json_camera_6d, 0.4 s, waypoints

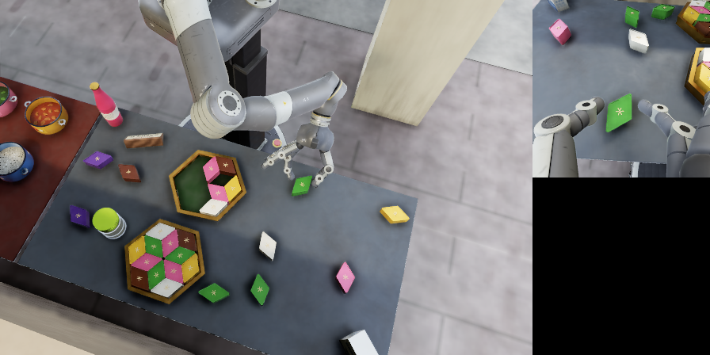R 118 -2 1266, -22 91 36, -96 -28 10, 55, tips 0 -40 176, 30 124 157, 0 38 178, -30 125 157. Camera 2034, 2 -40 -92
{"arm": {"position": [0.118, -0.002, 1.266], "rotation": [-0.192, 0.318, -0.928, -0.955, -0.278, 0.103], "gripper": 0.055, "thumb": [0.000, -0.040, 0.176], "index": [0.030, 0.124, 0.157], "middle": [0.000, 0.038, 0.178], "ring": [-0.030, 0.125, 0.157]}}

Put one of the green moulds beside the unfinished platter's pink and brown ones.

{"arm": {"position": [0.118, 0.014, 1.304], "rotation": [-0.194, 0.319, -0.928, -0.956, -0.276, 0.105], "gripper": 0.055, "thumb": [0.000, -0.039, 0.176], "index": [0.030, 0.124, 0.158], "middle": [0.000, 0.039, 0.178], "ring": [-0.030, 0.125, 0.157]}}
